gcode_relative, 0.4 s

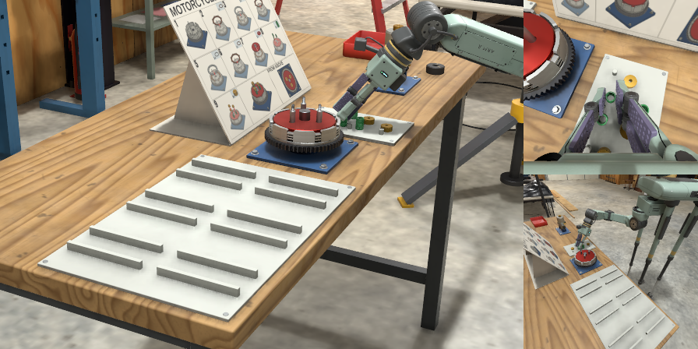R 713 64 36, 46 41 -79, 66 -75 0, 16. Base. Camera -447 1326 626, 69 -61 -40, -66 -75 2

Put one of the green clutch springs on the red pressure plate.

G91 G1 X-0.8 Y7.0 Z65.9 A0.0 B0.0 C1.0 S0.4
